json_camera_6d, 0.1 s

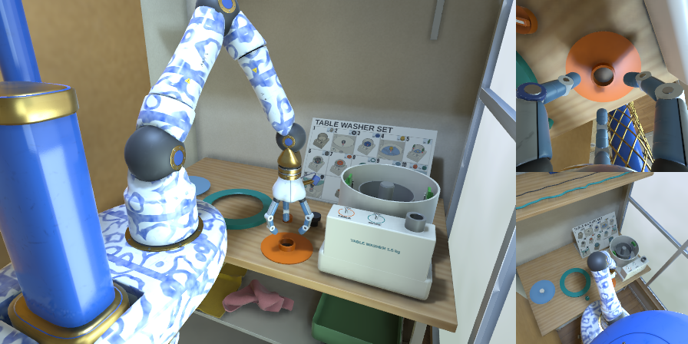R 81 146 917, 0 92 40, 2 40 -92, 66, tips 0 -41 147, 35 20 147, -36 21 146. Base. Camera 569, 0 -92 -39
{"arm": {"position": [0.081, 0.146, 0.917], "rotation": [1.000, -0.009, 0.017, 0.019, 0.396, -0.918], "gripper": 0.066, "thumb": [0.000, -0.041, 0.147], "index": [0.035, 0.020, 0.147], "middle": [-0.036, 0.021, 0.146]}, "base": [0.000, 0.000, 0.000]}

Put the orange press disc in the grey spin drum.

{"arm": {"position": [0.081, 0.164, 0.923], "rotation": [1.000, -0.008, 0.017, 0.019, 0.396, -0.918], "gripper": 0.066, "thumb": [0.000, -0.041, 0.147], "index": [0.035, 0.021, 0.147], "middle": [-0.036, 0.021, 0.146]}, "base": [0.000, 0.000, 0.000]}
